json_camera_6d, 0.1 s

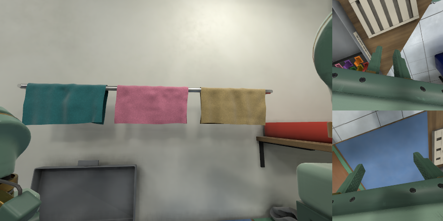R 148 157 69, -2 99 -10, -100 -2 -1, 102. L -232 242 161, 3 100 -8, -50 -5 -86, 24. Base. Head -6 -6. Camera 381, 0 -100 10
{"right": {"position": [0.148, 0.157, 0.069], "rotation": [0.008, -0.101, -0.995, -1.000, -0.021, -0.006], "gripper": 0.102}, "left": {"position": [-0.232, 0.242, 0.161], "rotation": [0.863, -0.061, -0.501, -0.504, -0.054, -0.862], "gripper": 0.024}, "base": [0.000, 0.000, 0.000], "head": [-0.100, -0.100]}

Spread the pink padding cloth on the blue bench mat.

{"right": {"position": [0.147, 0.158, 0.082], "rotation": [-0.137, -0.095, -0.986, -0.989, -0.038, 0.141], "gripper": 0.097}, "left": {"position": [-0.230, 0.240, 0.163], "rotation": [0.890, -0.075, -0.451, -0.453, -0.018, -0.891], "gripper": 0.024}, "base": [0.000, 0.000, 0.000], "head": [-0.100, -0.099]}
